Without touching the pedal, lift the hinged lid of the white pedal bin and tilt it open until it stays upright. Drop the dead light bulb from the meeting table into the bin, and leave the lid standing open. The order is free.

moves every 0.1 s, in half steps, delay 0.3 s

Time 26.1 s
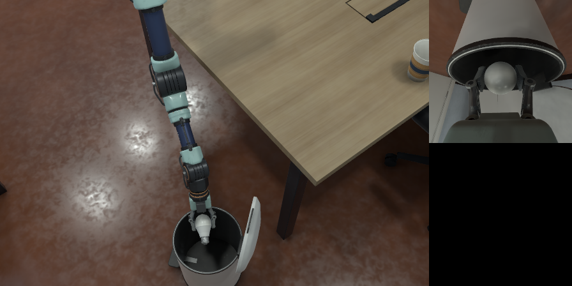C559 R473885395505587452599502513056e452787482

hold
R500498500500500500521
hold
hold
hold
hold
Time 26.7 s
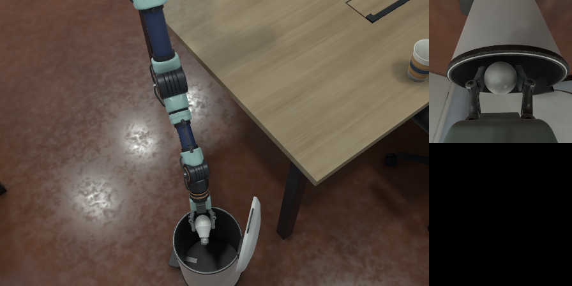C559 R472886396504588452599502512057e452786480

hold
R500498500500500500510
R500488498502500500500
R499474498
R497448497504500501500
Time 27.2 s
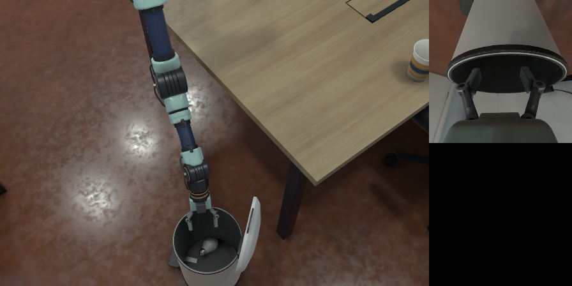C559 R472886396504588452599502512077e452786480

R495426497506500501500
R493410494508500500500
R490406491508500500500
R488408489508500502500
R488418489508500502500
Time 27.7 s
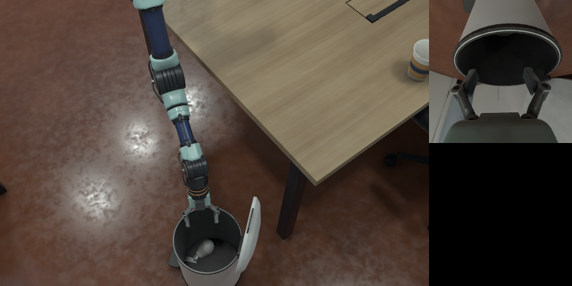C559 R472876395504589454599502512088e450789487

R492440490
R494460490504502501500
R497482495
R499494498
hold
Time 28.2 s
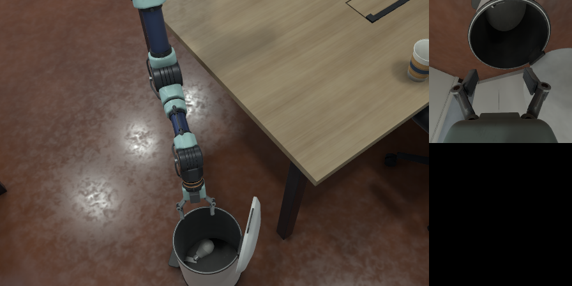C559 R469853393503592460599502513088e448790490

hold
hold
hold
hold
hold
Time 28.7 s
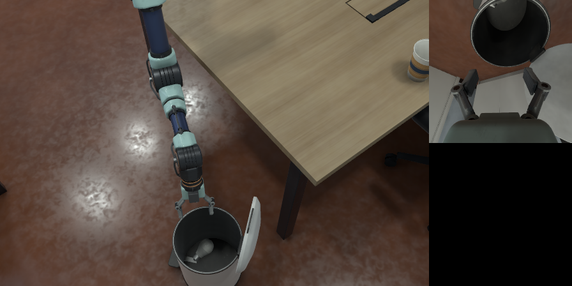C559 R469851392503592461599502512087e448790489

hold
hold
hold
hold
hold
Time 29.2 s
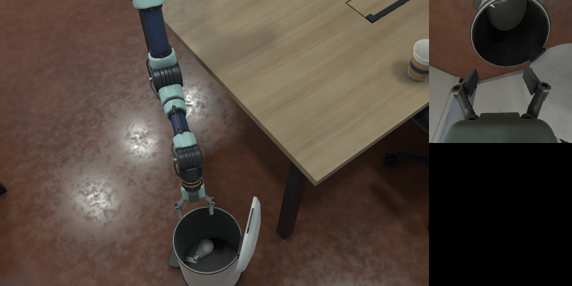C559 R469851392503592461599502512087e448790489

hold
hold
hold
hold
hold
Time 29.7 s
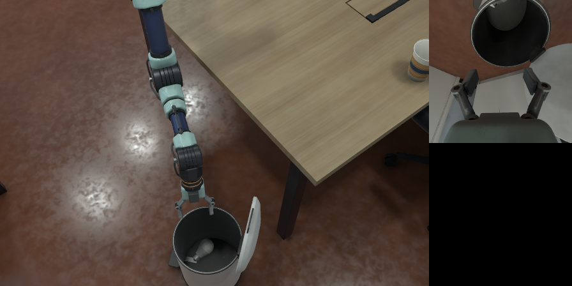C559 R469851392503592461599502512087e448790489

hold
hold
hold
hold
hold
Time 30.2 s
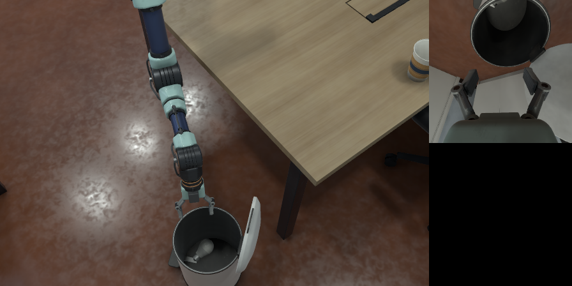C559 R469851392503592461599502512087e448790489

done
